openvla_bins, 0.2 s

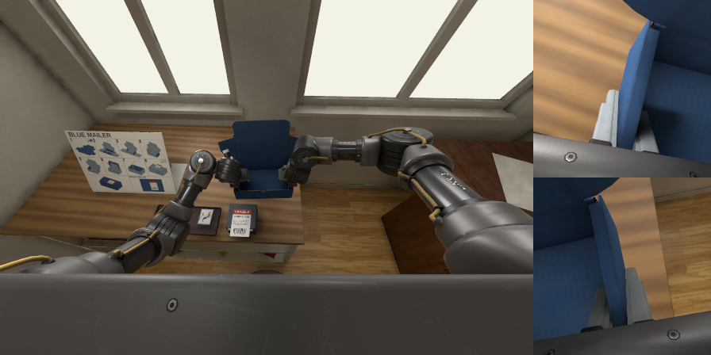R 99 0 784, 0 9 100, 100 -2 0, 9. L -126 6 788, 0 13 99, 100 -5 1, 10. Base. Head 0 56. Camera 1579, 0 -56 -83

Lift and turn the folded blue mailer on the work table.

128 128 128 128 128 128 16 127 129 127 128 128 128 19 127 128 121 128 128
